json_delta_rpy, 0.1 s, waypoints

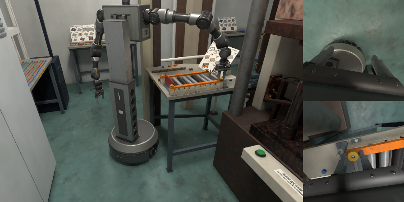R 161 -807 947, 0 0 -100, -68 74 0, 35. L -22 384 562, 0 0 -100, 98 18 0, 110. Base. Camera -1402 -974 1549, 78 41 -48, 45 -89 -2

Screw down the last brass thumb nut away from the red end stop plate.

{"right": {"position": {"x": 0.1, "y": 0.2, "z": 0.5}, "rotation": {"roll": -0.3, "pitch": -0.1, "yaw": -41.2}, "grip": 0.21}, "left": {"position": {"x": -0.6, "y": -0.1, "z": 0.5}}}
